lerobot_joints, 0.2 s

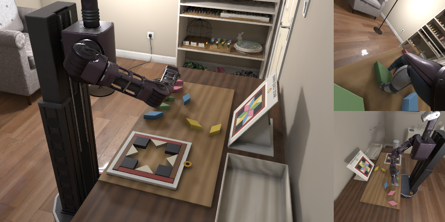R joints 58 -15 -93 75 71 -52 -21, 292 293 38, 0 0 -100, -31 95 0, 25, tips 13 13 105, 12 65 105, 5 36 62, -8 34 56, -18 33 50. Torso joints 647. Base. Camera 554 -1068 824, -15 83 -54, 98 20 3
{"j1.pos": 58.0, "j2.pos": -14.7, "j3.pos": -93.1, "j4.pos": 75.5, "j5.pos": 71.0, "j6.pos": -52.5, "j7.pos": -21.1, "grip.pos": 31, "thumb_x.pos": 12.6, "thumb_y.pos": 13.1, "thumb_z.pos": 104.7, "index_x.pos": 12.3, "index_y.pos": 65.3, "index_z.pos": 105.4, "middle_x.pos": 5.1, "middle_y.pos": 36.5, "middle_z.pos": 62.4, "ring_x.pos": -8.1, "ring_y.pos": 34.1, "ring_z.pos": 55.5, "little_x.pos": -17.9, "little_y.pos": 32.7, "little_z.pos": 50.2, "t1.pos": 647.3, "forward.pos": 0.0, "left.pos": 0.0, "turn_left.pos": 0.0}

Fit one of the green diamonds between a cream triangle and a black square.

{"j1.pos": 57.8, "j2.pos": -14.7, "j3.pos": -93.2, "j4.pos": 75.1, "j5.pos": 71.0, "j6.pos": -52.3, "j7.pos": -21.5, "grip.pos": 23, "thumb_x.pos": 12.6, "thumb_y.pos": 17.6, "thumb_z.pos": 104.7, "index_x.pos": 12.4, "index_y.pos": 59.8, "index_z.pos": 105.4, "middle_x.pos": 5.3, "middle_y.pos": 36.5, "middle_z.pos": 62.4, "ring_x.pos": -8.1, "ring_y.pos": 34.1, "ring_z.pos": 54.7, "little_x.pos": -17.9, "little_y.pos": 32.8, "little_z.pos": 50.0, "t1.pos": 647.3, "forward.pos": 0.0, "left.pos": -0.2, "turn_left.pos": 0.0}
